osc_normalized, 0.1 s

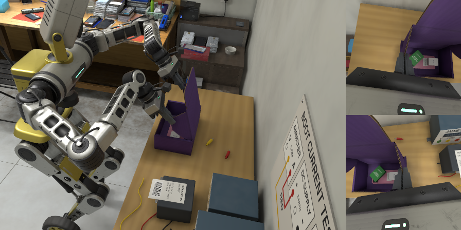R 500 -99 168, 64 6 -77, 14 -99 4, 2. L 503 129 167, 64 -7 -77, -16 -99 -3, 2. Base. Camera 620 -899 878, -11 76 -65, 98 19 5

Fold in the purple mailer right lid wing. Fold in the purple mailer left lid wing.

[-0.014, 0.018, -0.019, 0.028, -0.052, -0.090, 1.00, -0.016, -0.019, -0.021, -0.017, -0.052, 0.078, 1.00, 0.000, 0.000, 0.000]
